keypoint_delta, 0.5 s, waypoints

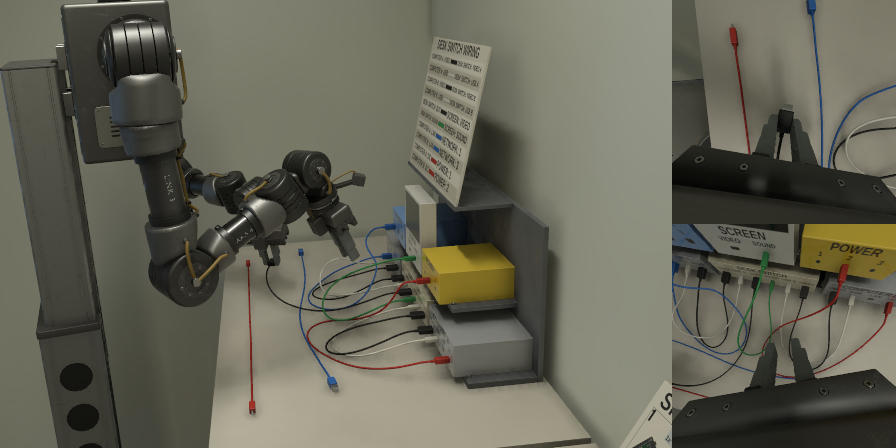R 4 499 1425, 36 91 22, 52 0 -85, 21. L -190 617 1730, 9 90 42, 98 0 -21, 19. Base. Camera 1486, -1 29 96, 100 5 0

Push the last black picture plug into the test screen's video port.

R500500500 L598421455528500461577500474 B500500500
